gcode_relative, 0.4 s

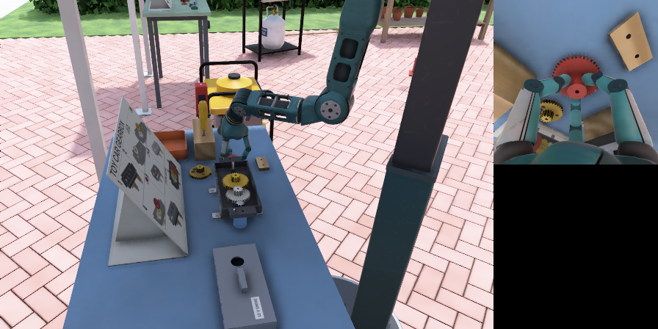R 431 -5 30, 0 0 -100, -86 52 0, 24, tips 0 -18 152, 18 10 152, -19 11 152. Base. Camera -162 962 727, 41 -74 -54, -87 -50 1

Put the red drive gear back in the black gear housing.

G91 G1 X-0.1 Y0.0 Z11.3 A0.0 B0.0 C0.0 S8.8
